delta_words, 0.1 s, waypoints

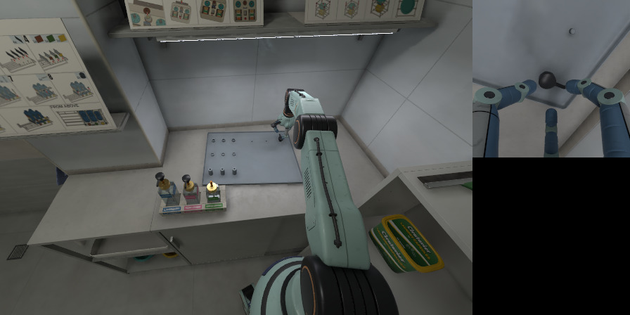R 265 674 765, 2 99 17, -1 -17 99, 46, tips 0 -31 146, 26 16 147, -27 16 147. Base. Camera 1562, 0 76 65, 100 0 0

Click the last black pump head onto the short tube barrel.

R left 2 down 22 near 1 ccw 1t500500500i500500500m500500500 B500500500
